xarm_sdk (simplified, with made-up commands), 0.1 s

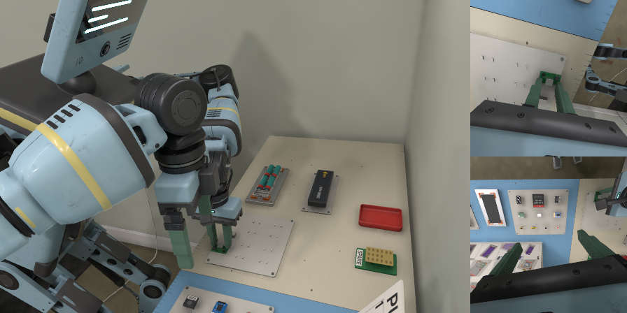R 459 -312 246, 0 0 -100, 0 100 0, 110. L 428 -85 21, 0 -1 -100, -98 22 0, 27. Camera 615 -711 590, -18 87 -47, 98 15 -10
right.set_servo_cartesian([458.9, -312.3, 246.0, 180.0, 0.0, 180.0])
right.set_gripper_position(850)
left.set_servo_cartesian([427.9, -84.6, 21.0, 179.9, -0.5, -102.7])
left.set_gripper_position(209)

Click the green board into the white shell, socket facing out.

left.set_servo_cartesian([427.9, -84.6, 21.1, 179.9, -0.5, -102.7])
left.set_gripper_position(0)
